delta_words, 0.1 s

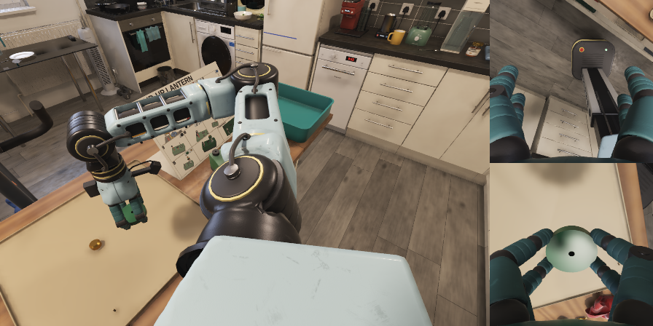R -262 457 308, -1 100 -1, 47 0 -88, 38, tips 19 -27 130, 19 28 131, -19 29 131, -19 -28 131. L -301 278 -275, 0 100 0, 12 0 99, 112, tips 19 66 131, 19 -66 131, -19 -66 131, -19 66 131. Base. Head -83 44. Camera 623, 0 69 72, 100 0 0

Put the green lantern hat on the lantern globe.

R right 52 up 26 away 64 cw 15 tipright 1 close 15t500510497i500483496m500484495r500516496 L right 0 tipaway 0 B500500500 E501500
